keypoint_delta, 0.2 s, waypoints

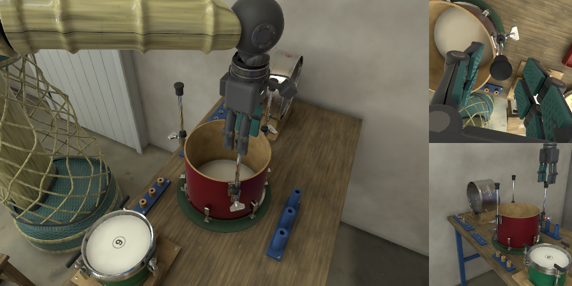R 65 408 437, 0 100 0, -46 0 -89, 50. Base. Camera 1556, 1 70 71, 100 -2 0

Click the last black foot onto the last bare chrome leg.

R495471499500500500499500500 B500500499
